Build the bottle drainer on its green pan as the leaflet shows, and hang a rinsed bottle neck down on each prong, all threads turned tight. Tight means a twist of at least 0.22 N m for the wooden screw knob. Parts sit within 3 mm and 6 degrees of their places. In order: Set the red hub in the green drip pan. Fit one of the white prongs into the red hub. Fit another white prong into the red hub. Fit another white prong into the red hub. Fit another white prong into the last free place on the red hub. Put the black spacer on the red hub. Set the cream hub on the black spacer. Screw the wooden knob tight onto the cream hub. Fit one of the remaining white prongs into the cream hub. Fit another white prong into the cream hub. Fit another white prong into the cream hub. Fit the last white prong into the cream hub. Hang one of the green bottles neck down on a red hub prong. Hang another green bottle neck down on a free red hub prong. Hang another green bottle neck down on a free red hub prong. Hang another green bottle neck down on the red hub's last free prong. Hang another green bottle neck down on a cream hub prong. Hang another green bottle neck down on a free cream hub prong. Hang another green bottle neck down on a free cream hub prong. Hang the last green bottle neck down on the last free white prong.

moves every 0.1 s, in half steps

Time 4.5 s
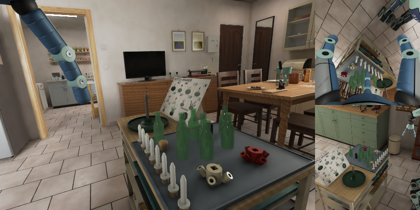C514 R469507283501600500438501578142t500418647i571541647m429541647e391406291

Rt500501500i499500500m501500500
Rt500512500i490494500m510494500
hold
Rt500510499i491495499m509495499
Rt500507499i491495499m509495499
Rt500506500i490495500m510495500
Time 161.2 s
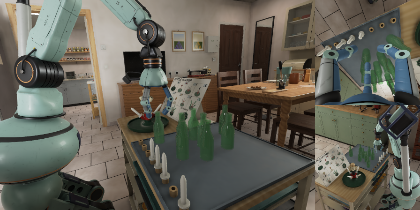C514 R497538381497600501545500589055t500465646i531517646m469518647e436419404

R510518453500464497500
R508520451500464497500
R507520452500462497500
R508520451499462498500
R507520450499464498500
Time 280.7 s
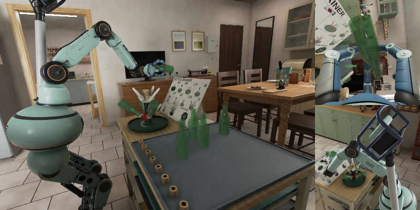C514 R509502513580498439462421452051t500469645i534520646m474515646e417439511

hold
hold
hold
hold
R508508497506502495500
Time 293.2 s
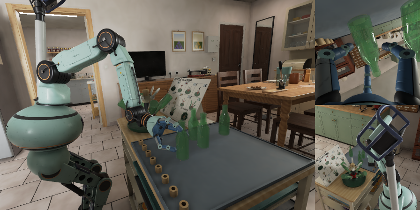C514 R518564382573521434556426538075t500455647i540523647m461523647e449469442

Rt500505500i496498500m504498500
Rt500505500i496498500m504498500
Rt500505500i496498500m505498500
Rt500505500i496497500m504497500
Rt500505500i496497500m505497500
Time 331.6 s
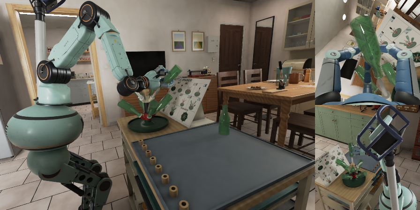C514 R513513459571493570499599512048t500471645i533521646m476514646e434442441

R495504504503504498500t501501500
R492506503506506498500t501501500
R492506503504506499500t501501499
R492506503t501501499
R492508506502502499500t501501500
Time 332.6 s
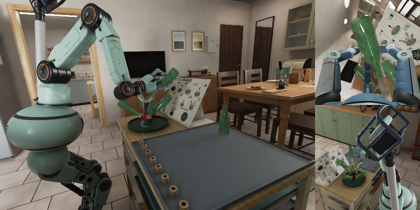C514 R509516461574489566501599515048t500471645i533521646m475514645e436444442

Rt501501499
Rt501501499
R500500500t501501499
R491512504t501501500
R478524511t501501500
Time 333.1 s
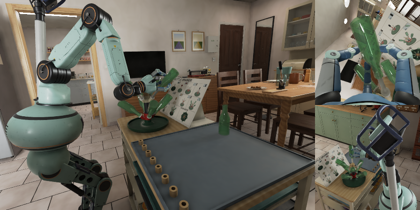C514 R509517462574489566500599515048t500471645i533521646m475514645e437444442

R472532516t501501500
R469536518i479491493
R474532515
R480524510t501502500i478491493
R486518508500500500500t501502499i479491493
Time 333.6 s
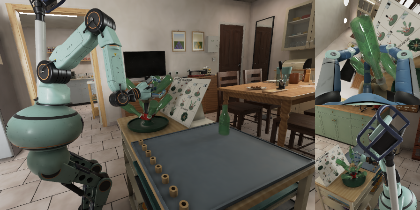C514 R502526466574489566501599515048t500471645i533521646m475514645e440449442

R489514508t501502499
R494510505t501502499
Rt501502500i479492494
Rt501502500
Rt501502499i479492493
Rt501502499i483493495m510498497
Rt500501500i493497499m505500499
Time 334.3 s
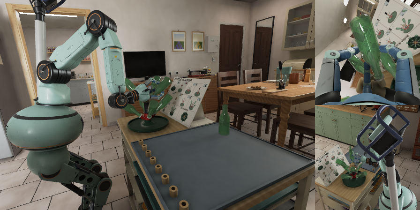C514 R500528467574489566501599515049t500470645i533520646m474513645e441450442

Rt500499500i501500500m499501500
Rt500497500i503502500m498502500
R500500500t500495500i504503500m496503500
Rt500481501i514508500m483512500
Ri511506501m483512501
Ri505502501m487509501
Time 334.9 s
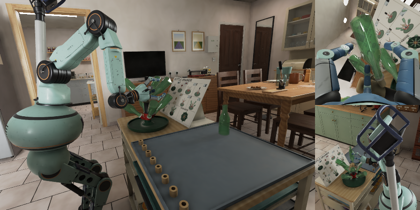C514 R500528467574489566501599515083t500452646i545527647m459523646e441450442

Ri499499500m495503500
Rm498501500
R499500498t500499501
R492496486m498501500
R482490469
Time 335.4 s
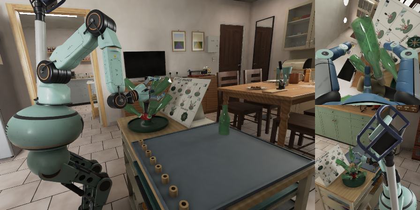C514 R499527465574489566501599515085t500449647i544526646m456525647e440450441

R478486457
R478486451501502502500
R482490443506508505500m500499500
R491492434513514510500
R503498430521516514500
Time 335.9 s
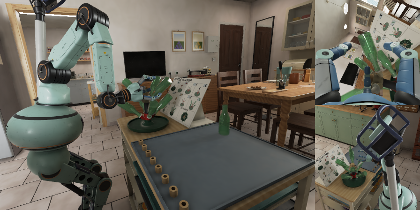C514 R495524448580489559496597523086t500449647i544526646m456525646e435447432

R516504431525516516500m501500500
R530512437526516518500
R540518447527514520500
R546522458527512522500
R548526467525512524500
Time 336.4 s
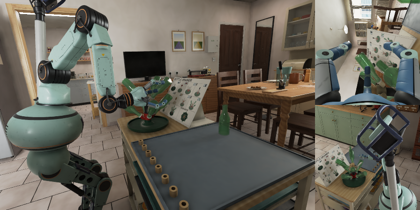C514 R505528433588492547483586547085t500449647i544526646m456525647e435451427

R546526475525512524500
R546526481526512525500
R545526486526512525500
R544526489526512525500
R542528493525512524500
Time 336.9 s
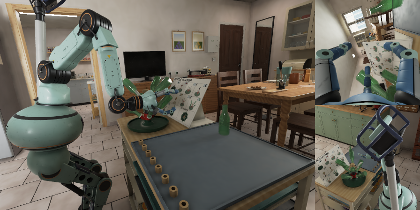C514 R517536428593502537471566569085t500449647i544526646m456525647e438454429

R541528494525514524500
R544526495527514522500
R542526496527514520500
R540526497527514520500
R543528498527514520500
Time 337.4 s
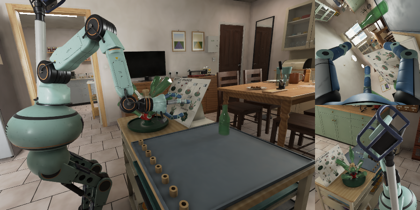C514 R529544427595512527470539587085t500449647i544526646m456525647e442457434

R544528499529514518500
R544528499530516517500
R544528499529516516500
R544528499528516514500
R548528501530516513500
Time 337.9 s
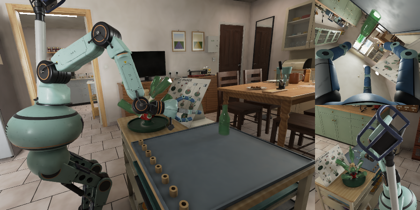C514 R542552426596519518480508598085t500449647i544526646m456525647e446463438

R550530500530516513500
R553530500530514510500
R553530500529514506500
R547522502521510502500
R537514502513504500500
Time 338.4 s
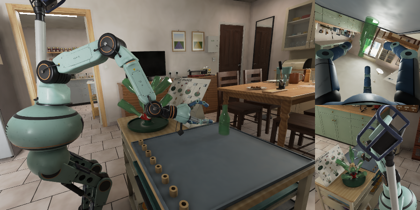C514 R556559426597521513490482598085t500449647i544526646m456525647e450474440

R520506503
hold
R500500500
hold
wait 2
R522504503
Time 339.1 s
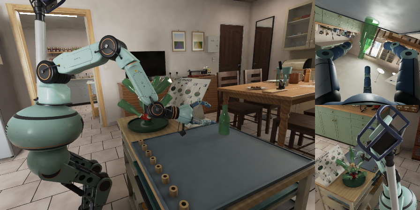C514 R557560426597521513490481598085t500449647i544526646m456525647e451476440

R544508505
R556512508
R558512507
R549512506
R539510506
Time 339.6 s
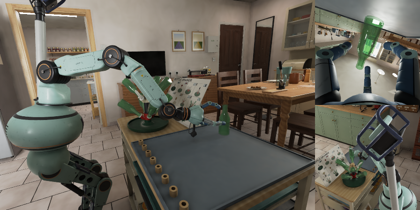C514 R571562428597521514490481598085t500449647i544526646m456525647e453488442

R529508506
R522504503
R514502502
hold
hold
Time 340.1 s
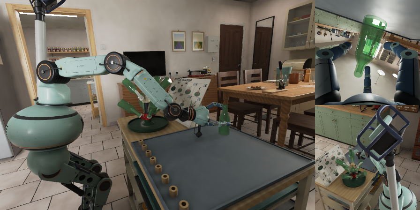C514 R576563429597521514490481598085t500449647i544526646m456525647e454493442

hold
Rt500505500i496497500m504497500
hold
Rt500505500i496497500m504498500
Rt500505500i496497500m504498500
Rt500505500i496498500m504498500
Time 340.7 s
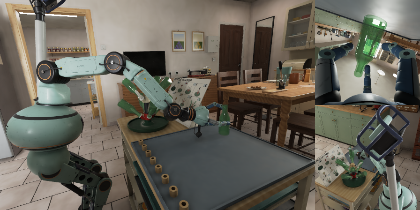C514 R576563429597521513490481598074t500455647i539522646m461523647e454493442

Rt500505500i496498500m504498500
Rt500506500i496498500m504498500
Rt500506500i496498500m504498500
Rt500506500i496498500m504498500
Rt500501499i496498500m504497500
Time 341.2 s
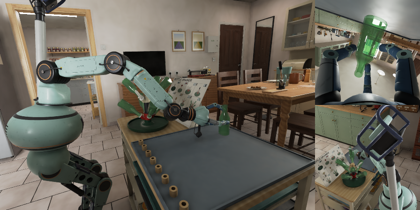C514 R576563429597521513490481598061t500463647i534520647m466520647e454493442

Ri496497500m504497500
Ri496497500m504497500
R500500500502500499500i500499500m504497500
Rt500500501i501500500m501499500
Rt500505499i494496498m506496498
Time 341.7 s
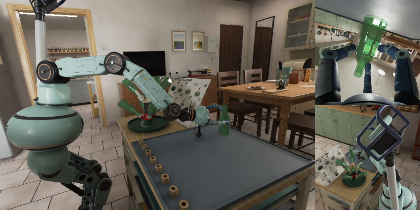C514 R576563429597520514490481598058t500461647i531518647m470518647e454494442

Rt500511498i486492496m512492496
Rt500515496i482490494m517489494
Ri486490495m515490494
R502490499t500515496i491490496m512490495
R502472499i493489496
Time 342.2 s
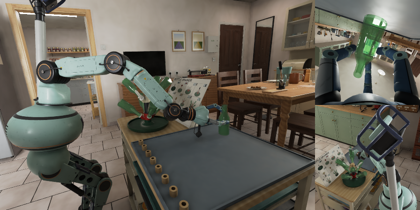C514 R576563429597521514490481598048t500462647i523517645m476517645e454493442

R495462496498500504500t500514496m508489496
R482462496491504512500
R468468494487506520500i494488496m506488496
R454470492485508526500
R443470490480508530500
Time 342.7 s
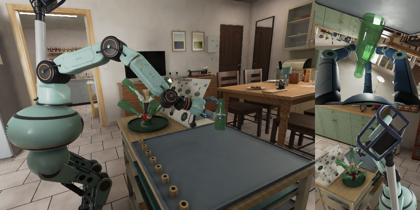C514 R570554427594535507497488599048t500461647i524515645m476516645e451473445

R438468491478506531500i495489497m505488497
R436468491477504530500
R437468492476504531500
R435468494476504531500i496489497m504488497
R435468496474504529500
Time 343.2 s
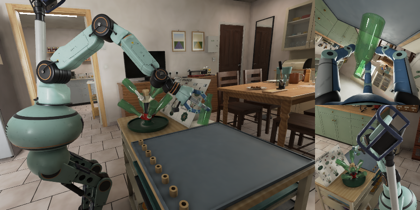C514 R552546424581559492502510600048t500461647i524515645m476516645e442450450

R433470498476502531500
R433470500476502531500i497489497m503488497
R433468500476502531500
R434470505476500531500
R435472506477500530500
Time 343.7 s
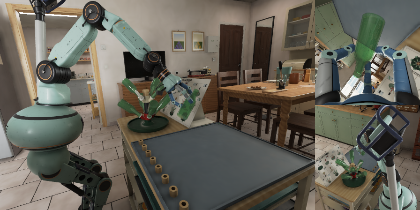C514 R533538423562575476498532595048t500460647i524515645m476515645e431435458

R435472506477498532500
R435472506477498532500
R437472510478496531500
R438472511478496531500
R438472511477496532500
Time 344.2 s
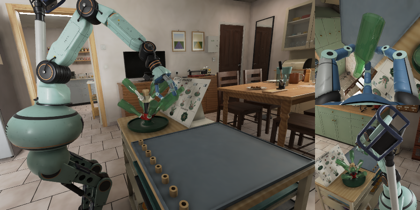C514 R515531425540583461484549586048t500460647i524515645m476515645e422426464

R438474511477494532500
R440474513480494533500
R439474516480494533500
R440474517480494533500t500517495i498489497m502489497
R442474519481494534500
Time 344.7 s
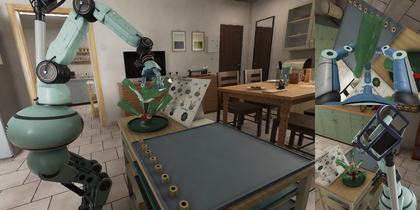C514 R497524428518582446464557574048t500460647i524515645m476515645e416422469

R440474520481494534500
R440476520482494533500
R440478520482494533500
R441476522484494535500
R440476523482494536500
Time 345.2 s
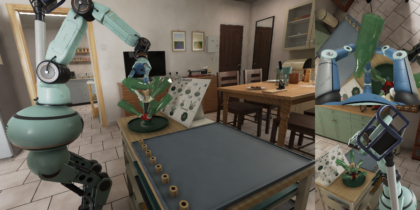C514 R480517433497575433442553562049t500460647i524515645m475515645e412419474

R441478524482494536500
R440478527484492535500
R444480529482492533500
R446482531482492533500
R456490531484492532500
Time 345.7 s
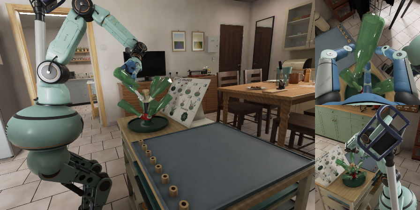C514 R463511440481559422423541549049t500460647i524515645m475515645e409419479

R472500529487494530500
R489510526492496519500
R502518523496498508500
R506516515498500504500
R505508506
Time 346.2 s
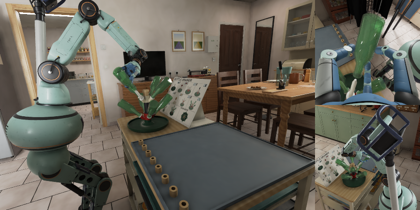C514 R460514447476551417416532544049t500460647i524515645m475515645e414423483

R501502502
hold
hold
R501500502
R504504505497498500500
R506506508
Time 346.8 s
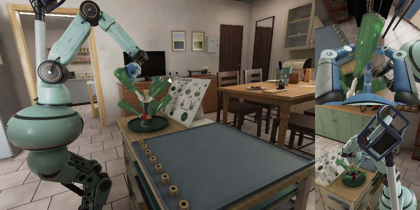C514 R461515448477550416416532543049t500460647i524515645m475515645e415424484

R506506508494496499500
R503506508
R503506508
R503506508
R505508506
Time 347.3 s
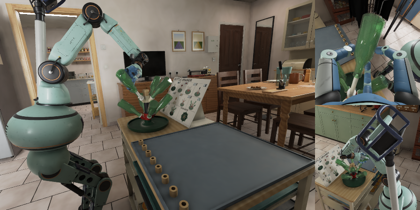C514 R462516450478548415415533541049t500460647i524515645m475515645e417425485

R505508506
R504506505
hold
hold
hold
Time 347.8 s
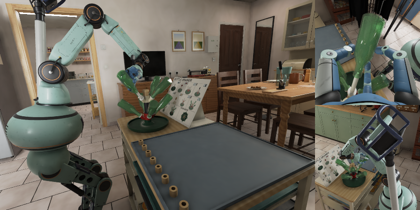C514 R463518450478548415415533541049t500460647i524515645m475515645e418427486

R500502503
R507512512
R514526522
R516534528
R516536531
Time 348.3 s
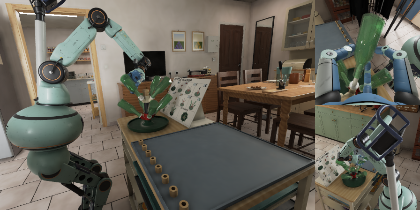C514 R466523456478548415415533541049t500460647i524514645m475514645e421431489

R514532525
R510524517
R507516512
R504512509
R504508505
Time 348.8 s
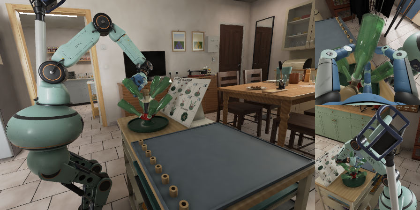C514 R468529460478548415415533541048t500460647i524514645m475514645e426436492

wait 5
R500500497
hold
hold
Rt500513497i499492499m503494499
Rt500505499i500497500m501497500
Rt500499500i501501500m499500500
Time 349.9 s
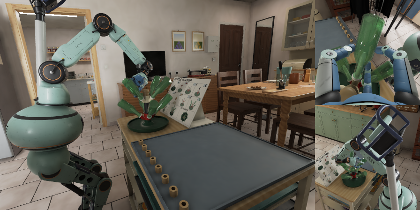C514 R468529460478548415415533541050t500460647i524515645m475515645e426436492

Rt500497500i503501500m497501500
Rt500495500i505502500m495502500
Rt500486500i519510501m482509501
Rt500489500m483509501
Rt500496500m488507501
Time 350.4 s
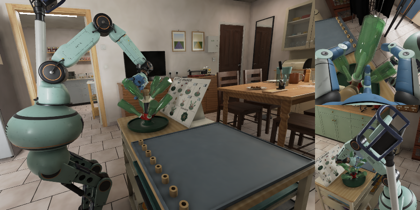C514 R468529460478548415415533541083t500447647i541524646m459524646e426436492

Rt500502500i505502500
hold
R500498503
R501482512
R503466520
R504456525
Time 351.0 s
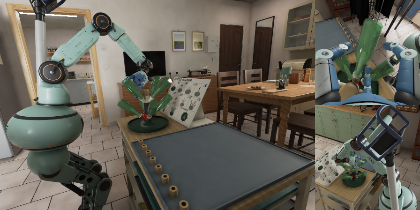C514 R469525462478548415415533541085t500449647i543525646m457525647e424435492

R505448526
R512436523
R518424521
R522420519
R522424516
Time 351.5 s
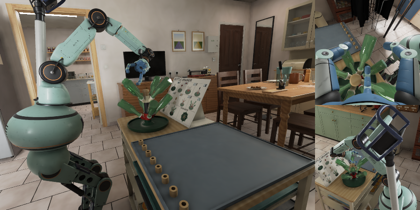C514 R472506468478549415415533541085t500449647i543525646m457525647e419430492

R516444511
R509466506
R504484502
hold
hold
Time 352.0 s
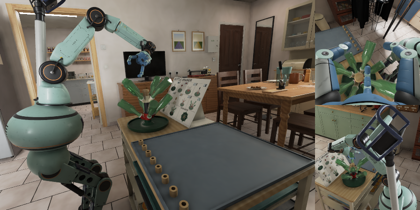C514 R475498470478548415415533541085t500449647i543525646m457525647e418429491

R500500500
hold
hold
hold
hold
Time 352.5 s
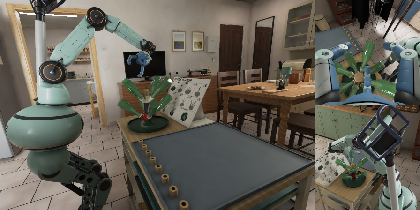C514 R475498470478548415415533541085t500449647i543525646m457525647e418429491

hold
hold
hold
hold
hold
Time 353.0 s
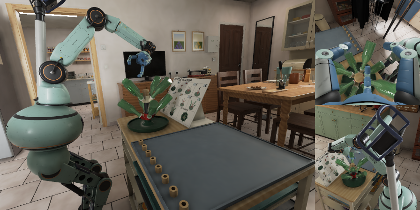C514 R475498470478548415415533541085t500449647i543525646m457525647e418429491

done
